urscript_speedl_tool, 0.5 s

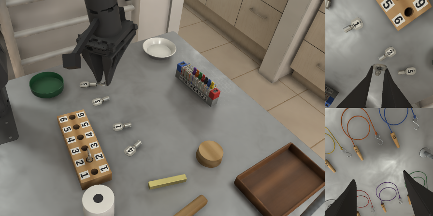R 281 391 81, -3 100 2, -44 -3 90, 75. L -71 439 494, 16 99 1, -90 14 41, 19. Camera 1369, 8 72 69, 99 -11 0

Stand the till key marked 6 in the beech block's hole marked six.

speedl(in_tool([0.000, 0.000, 0.000, 0.00, 0.00, 0.00]), a=5) # right
rq_move(0) # right
speedl(in_tool([0.058, 0.014, -0.016, 0.06, 0.57, -0.15]), a=5) # left
rq_move(196) # left
